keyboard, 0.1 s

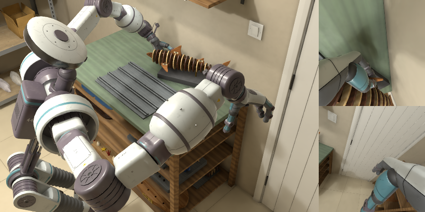R 264 844 888, 0 100 0, 91 0 41, 119, tips 21 -14 152, 30 130 154, 6 130 155. L 57 1262 1956, 84 5 -54, 9 -100 4, 2, tips 22 -44 153, 29 -64 155, 6 -69 155. Base. Camera 1360, -2 65 76, 100 3 0

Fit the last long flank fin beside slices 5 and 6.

L> x2
